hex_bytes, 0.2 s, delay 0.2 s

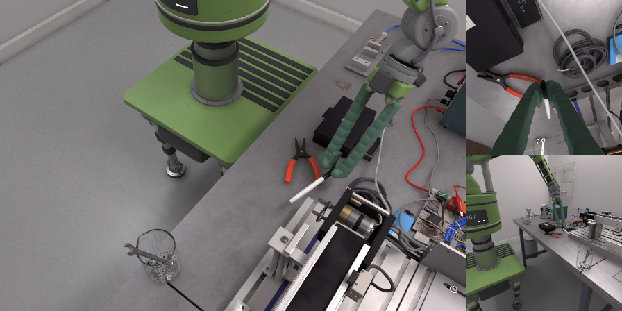R 226 685 489, -37 87 -33, 61 -4 -79, 8. Camera 1534, 0 80 60, 100 -1 0

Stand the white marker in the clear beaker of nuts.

686836782739878981FFE
